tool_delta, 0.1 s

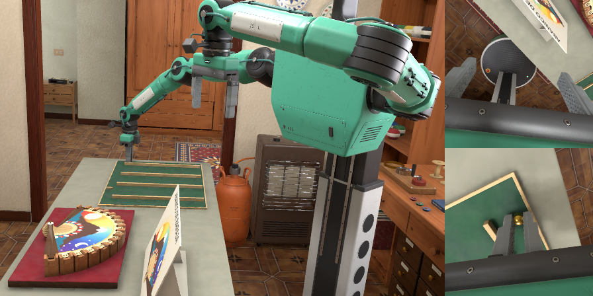R -369 648 2000, 0 100 1, 18 -1 98, 13. L -8 212 1083, 0 100 0, -67 0 75, 110. Base. Camera 672, 2 27 96, 100 -7 0

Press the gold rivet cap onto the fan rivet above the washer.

R500500500500500500487 L500500500 B500500500
